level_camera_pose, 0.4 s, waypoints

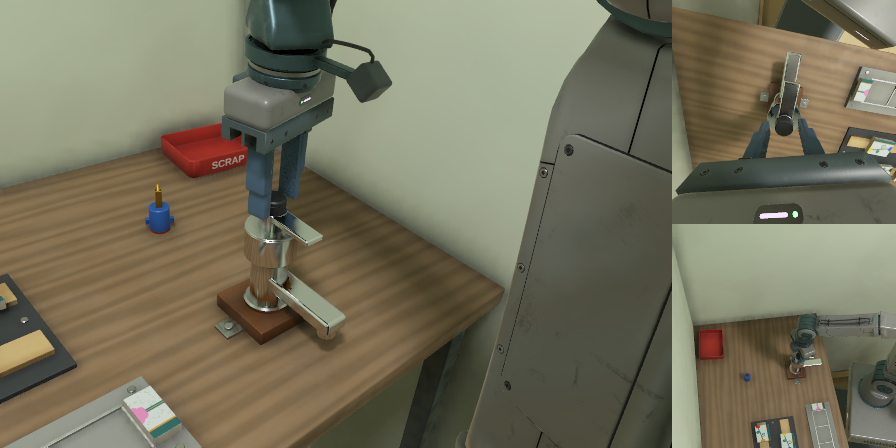R -25 300 503, -1 100 1, -51 1 -86, 40. Camera 452, 6 54 84, 99 -12 0
R494575376499600501449501414040

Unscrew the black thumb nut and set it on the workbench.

R494576376
